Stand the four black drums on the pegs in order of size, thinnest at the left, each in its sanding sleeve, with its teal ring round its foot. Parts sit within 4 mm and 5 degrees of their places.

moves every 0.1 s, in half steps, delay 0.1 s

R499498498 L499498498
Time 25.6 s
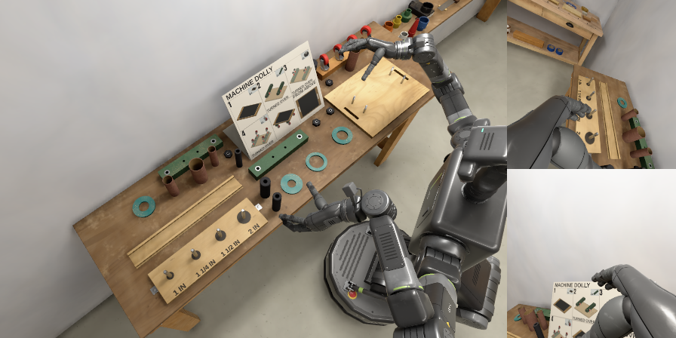C562 R579711461424548456438464569096t515488623i521606624m504606625r487607622l472604602e681758472 L525718339445547569564471571096t515512623i521394624m504394625r487393622l472396602e578681249

B501504500
B504513499
B509526497
B513539495
B517550494
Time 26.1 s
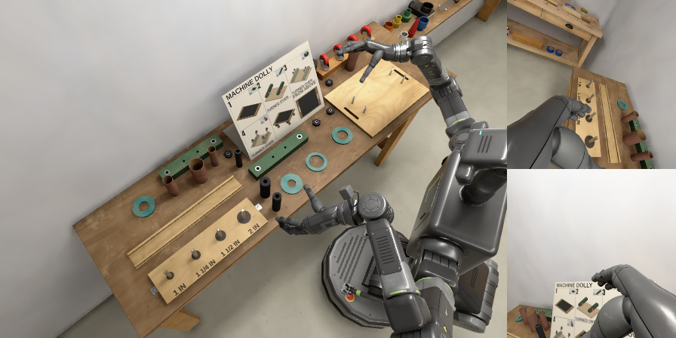C562 R575711457423548457438464570096t515488623i521606624m504606625r487607622l472604602e678758469 L521717336445547569564472571096t515512623i521394624m504394625r487393622l472396602e574681245

L492504495 B519558494
B521562494
B521562494
B520560493
B518555494
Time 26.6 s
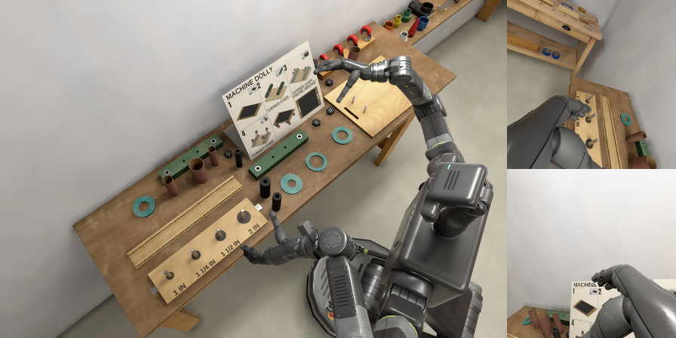C562 R553711436423548459440464571096t515488623i521606624m504606625r487607622l472604602e658758447 L496718316447547570566471570096t515512623i521394624m504394625r487393622l472396602e549681226

B516547495
B512536496
B508523497
hold
hold
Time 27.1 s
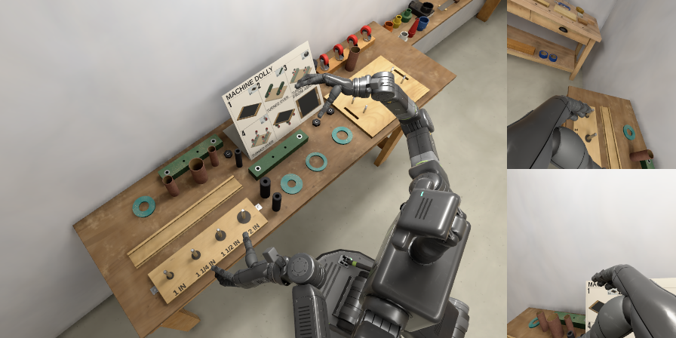C562 R539711422422548460441464572096t515488623i521606624m504606625r487607622l472604602e644758431 L480719303448547571567471569096t515512623i521394624m504394625r487393622l472396602e531680213

hold
hold
hold
hold
hold
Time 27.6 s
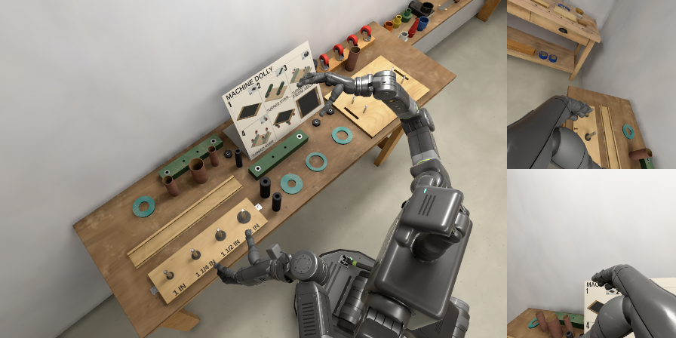C562 R540711424422548460441464572096t515488623i521606624m504606625r487607622l472604602e643758431 L482718305448547571567471569096t515512623i521394624m504394625r487393622l472396602e531681212

hold
hold
hold
Rr500499500
Ri501500500m501500500r500480501l501492504
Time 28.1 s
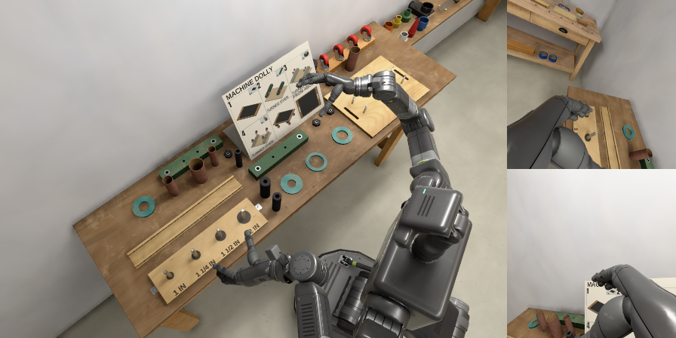C562 R540711424422548460441464572096t515488623i521606624m504606625r487607622l472604602e643758431 L482718305448547571567471569096t515512623i521394624m504394625r487393622l472396602e530681212

Ri502500500m502500500r501448487l503463506
Ri502500500r502437457l507439486
Rr502458447l506446460
Rr502486461l505473456
Rr501499487l501496474
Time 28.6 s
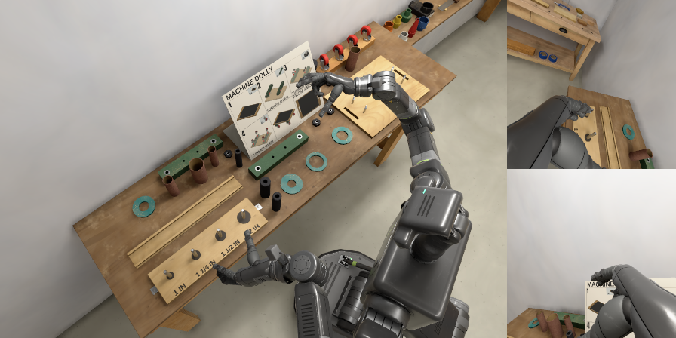C562 R540711424422548460441464572096t515488623i523606624m506606625r489540576l479539579e643758431 L482718305448547571567471569096t515512623i521394624m504394625r487393622l472396602e530681212

Rr500500498l500500491
R502500499t500502501i501497501m500497500r500500497l500501494 L498498494
R515512505504500494500t500504501i500495501m500498500 L493494477
R531526514506502487500t500515504i500490503m500493501r500500497 L486490452501504502500
R549540522510502477500t500503501i500499500m500499500 L478492420498510505500
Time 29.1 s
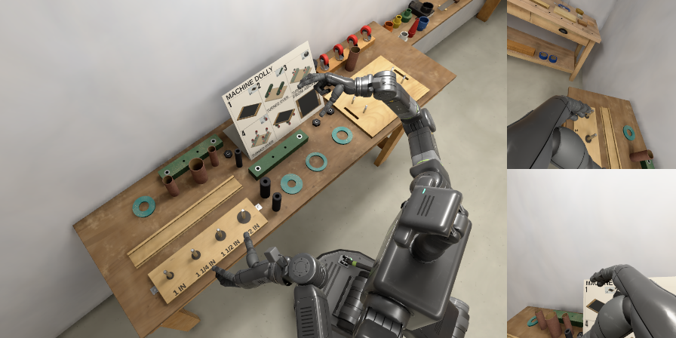C562 R542713425423550460440464572096t515491624i524601625m506604625r490540567l479539560e645758431 L481718302448547571567471569096t515512623i521394624m504394625r487393622l472396602e531682211

R558548523515502471500t500498500m500499500 L472498397492514507500
R555548522516502468500i500504499 L470502394488518509500
R546544521516502468500 L471504400489520511500
R540538521515502471500 L472504414490522512500
R538538522515502471500 L475504424490524514500e466710506
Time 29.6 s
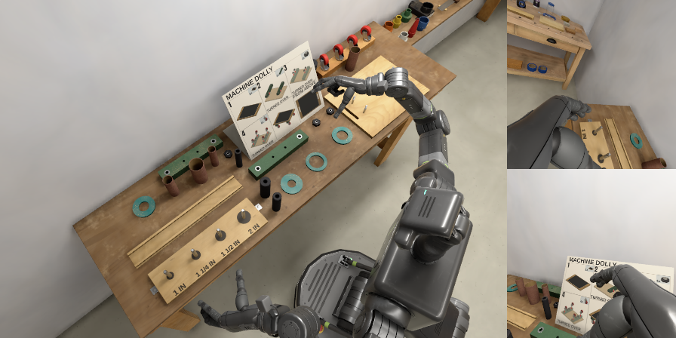C562 R555725430437571469434471569096t515491624i524603625m506602626r490540566l479539559e656756428 L475717278455549575578481559096t515512623i521394624m504394625r487393622l472396602e530717189

R538538522514502469500 L478502429492524518500e480682527
R543540522515504466500 L483504438497526520500
R547542523517504466500 L490500457503530520500
R548546525517504466500 L494502485506532521500
R548546525516502464500 L497502514507532523500
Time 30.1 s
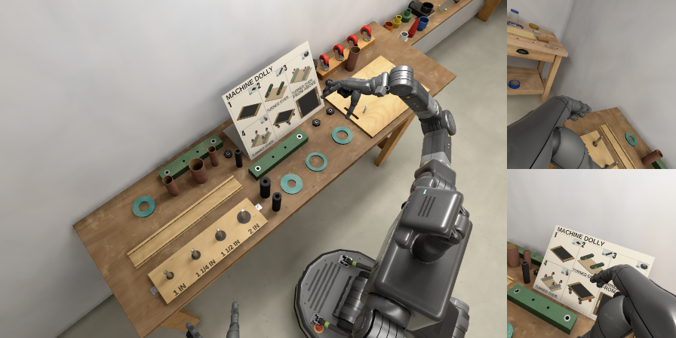C562 R567736436458589481429481568096t515491624i524602625m506602626r490540566l479539559e660755427 L471718265467544584592495539096t515512623i521394624m504394625r487393622l472396602e526761195

R549548527518502463500 L494510547501532525500
R550550526518502463500 L488522569495528526500
R556556528516504464500 L474542578487518522500
R557558527515504466500 L460562575480506516500
R550552526514502474500 L447574563474494510500
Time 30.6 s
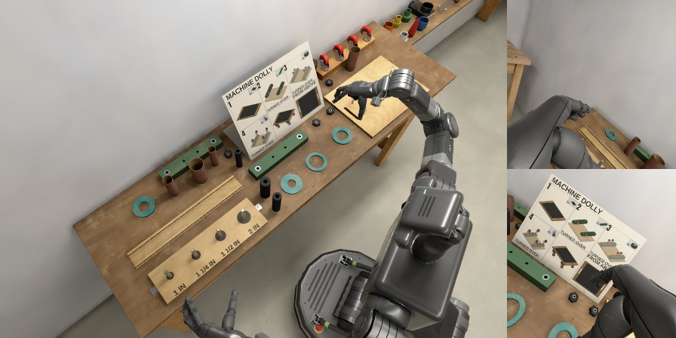C562 R581750443487599495427493568096t515491624i524602625m506602626r490540566l479539559e662756425 L468724278478542588597515517096t515512623i521394624m504394625r487393622l472396602e526772200

R540540521509502479500e516520485 L439576549469484503500
R524522512506502487500e518502491 L440568529469476497500e470446494
L447554513471472492500e462444502
L459532498476470488500e459448511
L474506486477468485500e455454521
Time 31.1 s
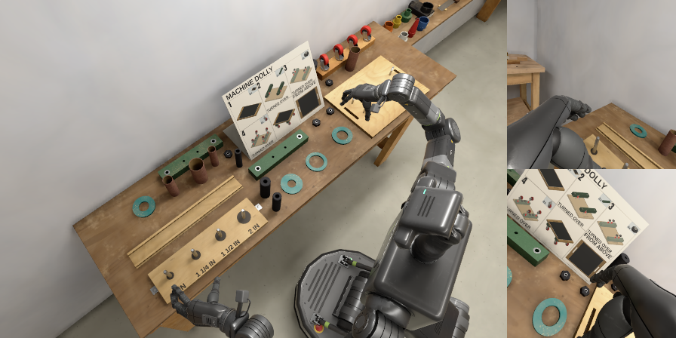C562 R589757447499600502427498569096t515491624i524602625m506602626r490540566l479539559e665761422 L454741287466562570594520527096t515512623i521394624m504394625r487393622l472396602e521763200

L498470471477470485500e452456531
L519440461474474486500e450454536
L539418455474482488500e456446531
L548410456478490491500e469432520
L545422461485494493500e487430501
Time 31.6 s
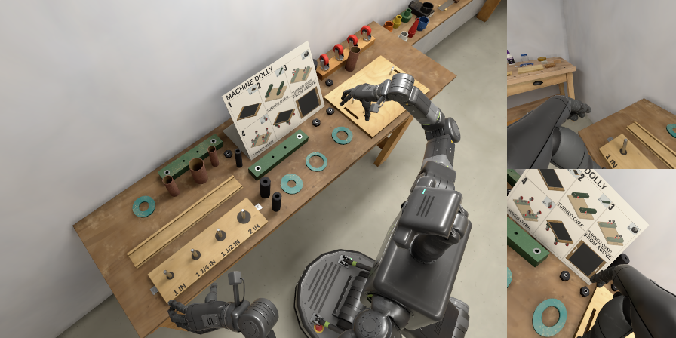C562 R589757447499600502427498569096t515491624i524602625m506602626r490540566l479539559e665760423 L457731278461579548589517543096t515512623i521394624m504394625r487393622l472396602e510751206

L535440468492496497500e501438491
L519466482497498499500e503466492
Le501488497
hold
L498500501500500500500
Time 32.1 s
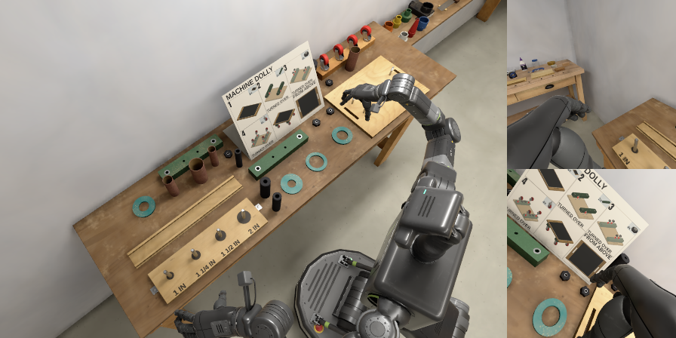C562 R589757447499600502427498569096t515491624i524602625m506602626r490540566l479539559e665760422 L463721272462582543588517545096t515512623i521394624m504394625r487393622l472396602e509740206

hold
hold
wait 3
R492522497
R486550492500498500500
R482580487
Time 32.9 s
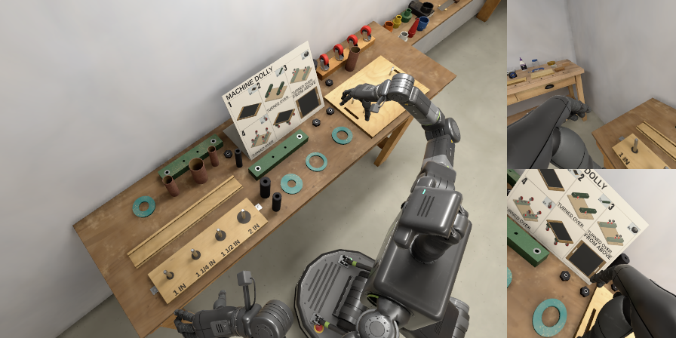C562 R588758447499600502427498569096t515491624i524602625m506602626r490540566l479539559e665761422 L463721273462582543588518545096t515512623i521394624m504394625r487393622l472396602e508740206

R485594489
R488600492
R494598496
R497594499
R498588501e512550453
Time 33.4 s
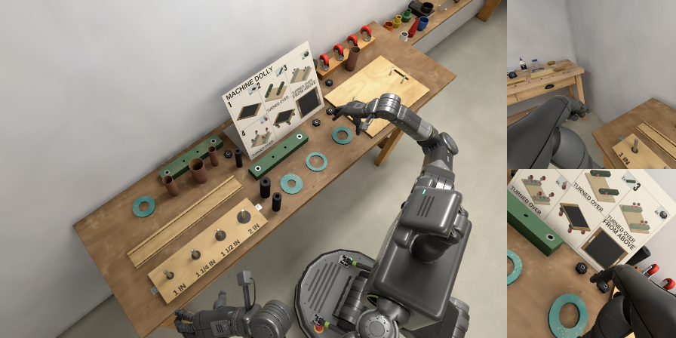C562 R585780445499600501427498568096t515491624i524602625m506602626r490540566l479539559e667775414 L463721273462582543588518545096t515512623i521394624m504394625r487393622l472396602e508740206

R499570503e509538462
R498548501e515514477
R500524500e514498492
Re507496497
hold
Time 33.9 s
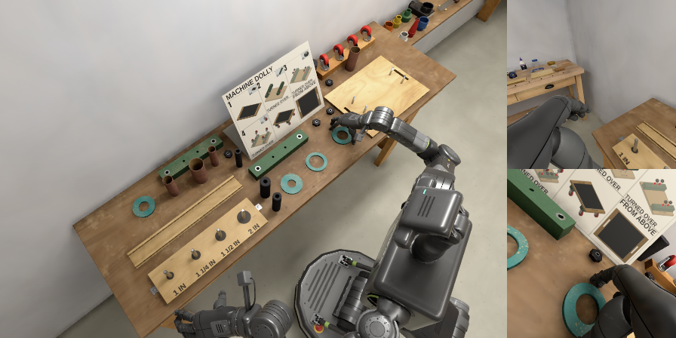C562 R585796445499600502427498568096t515491624i524602625m506602625r490540566l479539559e671782406 L463721273462582543588518545096t515512623i521394624m504394625r487393622l472396602e509740206

hold
Rm501500500
Rt500507501i500496500m500495500
R498500501t500513501i500491500m500489500
Rt500513500i500490499m500488500
Rt500512500i500490499m500488500
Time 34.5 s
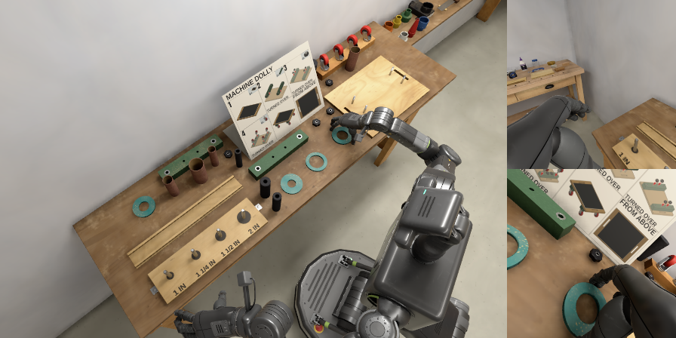C562 R585796445499600502427498568088t515495624i523597626m506599625r490540566l479539559e671782406 L463721272462582543588518545096t515512623i521394624m504394625r487393622l472396602e509740206

Rt500502501i500502500m500501500
Rt500506501i500500501m500498500r500500498l500500499
R500500500t500511502i500498501m500497500r500500497l501500497
Rt500512501i500496501m500495500r500500497
R501490502t500513501i500495501m500493500r500500497l501501497
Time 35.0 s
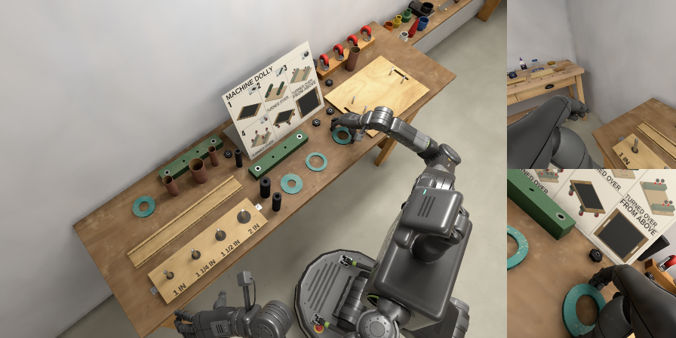C562 R585795445499600501427498568081t515498625i524594626m506594625r490540564l479539558e671781407 L463721272462582543588518545096t515512623i521394624m504394625r487393622l472396602e509740206

R504470505t500512501r500500497
R508450505501498502500r500500497l500500498
R513442501501492502500r500500497l500500498
R503444486500486500500i499495500l500500498
R480448463500482500500r500501497l500501498
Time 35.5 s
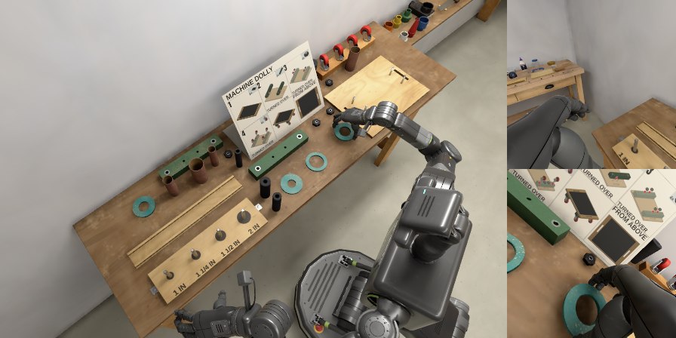C562 R587788446498600501425498566080t515500625i524594626m506594625r490540560l479540554e671779409 L463721273462582543588518545096t515512623i521394624m504394625r487393622l472396602e509740206

R451452439500480500500
R433454425500476500500e471444554
R426458423500474500500r500501499l500501498
R427464427500476500500
R434470433498478501500e472394551
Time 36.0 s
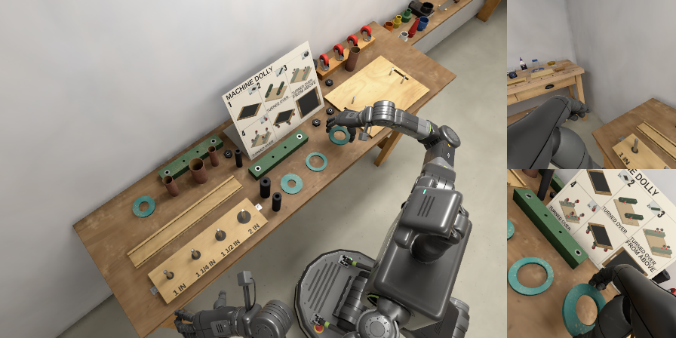C562 R575776432498600502414498551080t515499625i524594626m506594625r490541557l478541552e666766420 L463721273462582543588518545096t515512623i521394624m504394625r487393622l472396602e509740206

R446476443498482501500r499501499e472412538
R455480455499486503500e456476525
R457482461499486503500e432536517
R451482456498484501500e410560517 L500500500
R438478444498482501500e389548516
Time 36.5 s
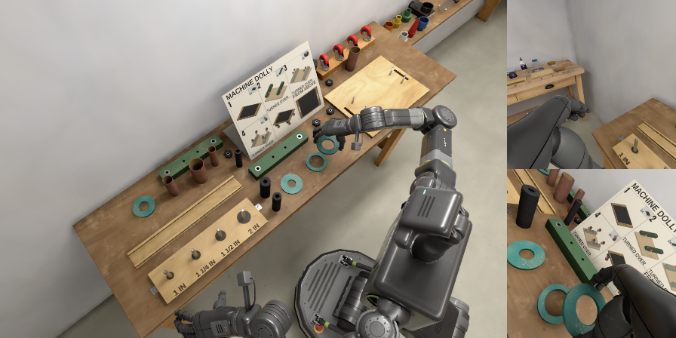C562 R562771418498600501408498538080t515499625i524594626m506594625r490542556l478542551e656753429 L463721272462582543588518545096t515512623i521394624m504394625r487393622l472396602e509740206

R424472428500478500500
R416470420501476502500
R414472419501476502500
R415476423500478500500e370498489
R413476424500478500500e382478489
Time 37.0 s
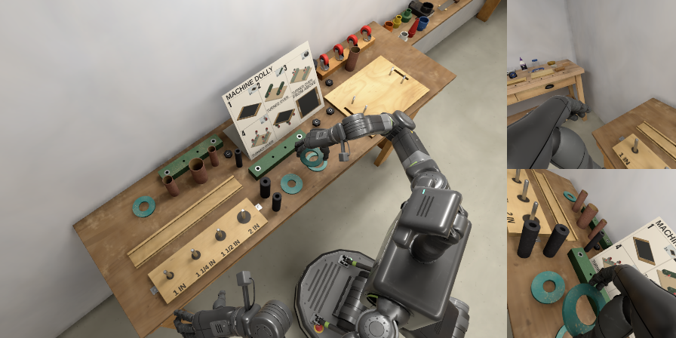C562 R544765401498600501402498521080t515499625i524594626m506594625r490542556l478542551e623762431 L463721272462582543588517545096t515512623i521394624m504394625r487393622l472396602e509740206

R412480426500482500500e394468485
R410482427499484503500e393476472
R409488428499486503500e395488460
R409492430499488503500e399492453
R409496430501492502500e406490448
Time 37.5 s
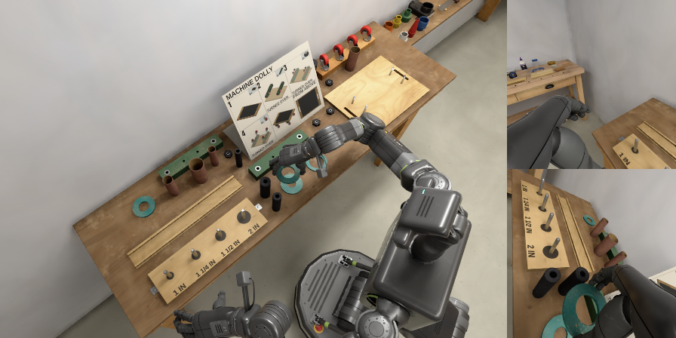C562 R521761383498600500400498505080t515499625i524594626m506594625r490542556l478542551e595757425 L463721272462582543588517545096t515512623i521394624m504394625r487393622l472396602e509740206

R407500430501494502500e412490443
R408504432499494503500e420490441
R408508432499494503500e425490438
R410512431499494503500e432484438
R409512430501494502500e438462444
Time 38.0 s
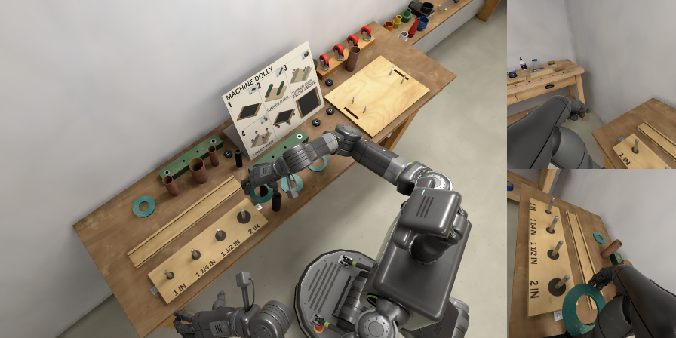C562 R498762365498600500400498499080t515499625i524594626m506594625r490542556l478542551e573754411 L462721272462582543588517545096t515512623i521394624m504394625r487393622l472396602e509740206

R410512431501494502500e443444447
R410514431499496503500e444454438
R412516431e444472421
R416520431498502501500e449474415
R429520441499504503500e460464428
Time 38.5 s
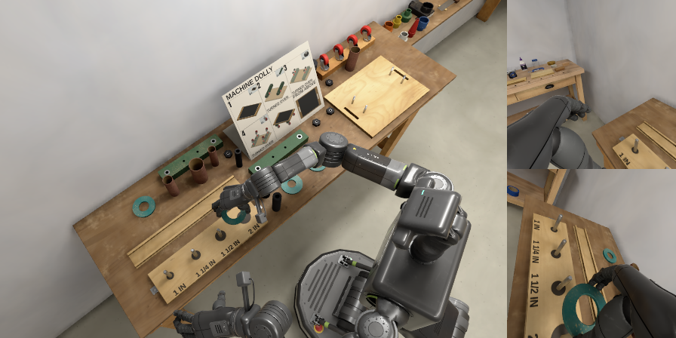C562 R475766348499600500400499494080t515499625i524594626m506594625r490542556l478542551e558745395 L463721272462582543588517545096t515512623i521394624m504394625r487393622l472396602e508740206

R448526458e475464450
R473540478e490476478
R492554495e500490500
R501566504e504496509
R503568503e502500506
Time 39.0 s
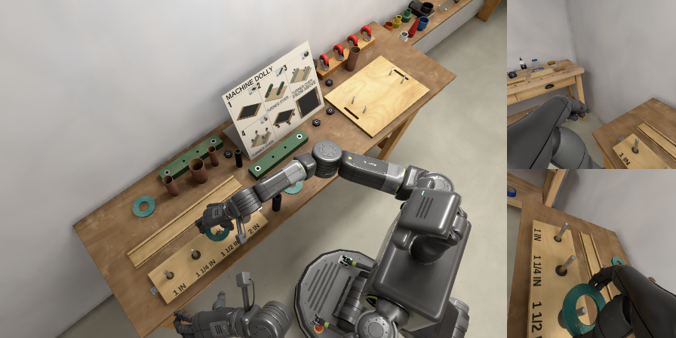C562 R463775338498600501400498496080t515499625i524594626m506594625r490542556l478542551e553738384 L463721272462582543588517545096t515512623i521394624m504394625r487393622l472396602e508740206

R503564503e501510502
R504552500
R504530500
hold
hold
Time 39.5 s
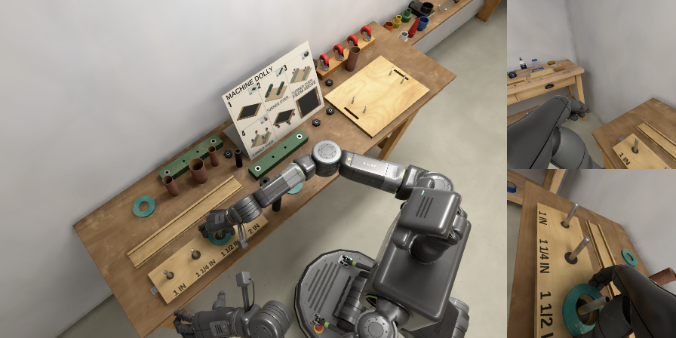C562 R463789338498600500400498496080t515499625i524594626m506594625r490542556l478542551e553740386 L462721272462582543588517545096t515512623i521394624m504394625r487393622l472396602e509740206

hold
hold
hold
R504496500
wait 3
R504500499
R505506496
R505510496
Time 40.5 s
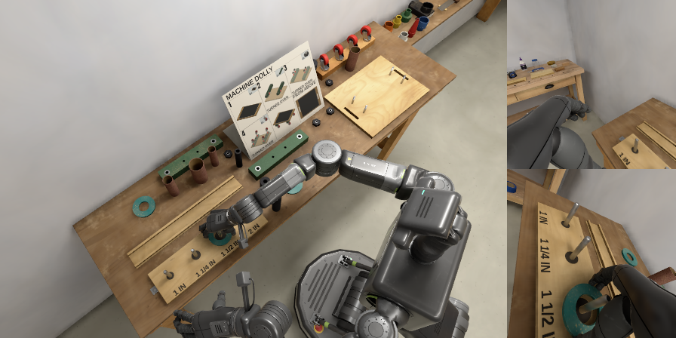C562 R463789338498600500400498496080t515499625i524594626m506594625r490542556l478542551e553740386 L463721272462582543588517545096t515512623i521394624m504394625r487393622l472396602e508740206

R504508499
hold
hold
hold
Rt499506500i500499500m500496500r500501500
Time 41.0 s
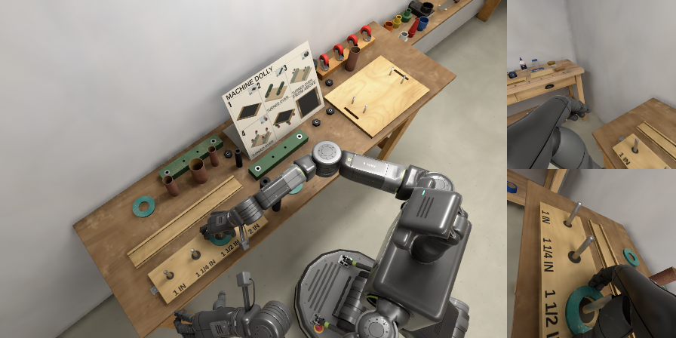C562 R464790337497600500400497496077t515501625i523592626m506593625r490542556l478542551e553741386 L463721272462582543588517545096t515512623i521394624m504394625r487393622l472396602e508740206

Rt499505500i500501500r500501501l501499502
Rt499503500i501500500m500498501r500500502
Rt500506500i500497500m500496501
R504504500t500503500i500498500m500498500
R504498500t501500500i499500500m500501500r500500498l500501499
Rt500499500i500502500
